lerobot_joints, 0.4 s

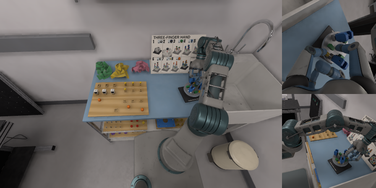R joints 47 -26 62 49 -24 102 -96, 536 -251 88, -52 11 -84, -12 97 20, 0, tips 0 -22 158, 41 0 158, 0 -24 98, -41 0 158. Torso joints 591. Base. Head -2 57. Camera 10 160 731, 55 -2 -83, -3 -100 0
{"j1.pos": 46.9, "j2.pos": -26.2, "j3.pos": 62.0, "j4.pos": 48.7, "j5.pos": -23.6, "j6.pos": 102.3, "j7.pos": -96.3, "grip.pos": 0, "thumb_x.pos": 0.0, "thumb_y.pos": -21.9, "thumb_z.pos": 157.5, "index_x.pos": 41.0, "index_y.pos": 0.0, "index_z.pos": 157.7, "middle_x.pos": 0.0, "middle_y.pos": -23.5, "middle_z.pos": 98.5, "ring_x.pos": -41.0, "ring_y.pos": 0.0, "ring_z.pos": 157.7, "t1.pos": 591.3, "forward.pos": 0.0, "left.pos": 0.0, "turn_left.pos": 0.0, "pan.pos": -1.9, "tilt.pos": 56.6}

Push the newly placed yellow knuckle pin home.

{"j1.pos": 47.1, "j2.pos": -27.4, "j3.pos": 59.6, "j4.pos": 52.9, "j5.pos": -22.8, "j6.pos": 100.4, "j7.pos": -95.3, "grip.pos": 0, "thumb_x.pos": 0.0, "thumb_y.pos": -21.8, "thumb_z.pos": 157.5, "index_x.pos": 41.1, "index_y.pos": 0.0, "index_z.pos": 157.7, "middle_x.pos": 0.0, "middle_y.pos": -23.5, "middle_z.pos": 99.2, "ring_x.pos": -40.9, "ring_y.pos": 0.0, "ring_z.pos": 158.0, "t1.pos": 591.3, "forward.pos": 0.1, "left.pos": 0.0, "turn_left.pos": 0.0, "pan.pos": -2.0, "tilt.pos": 56.5}
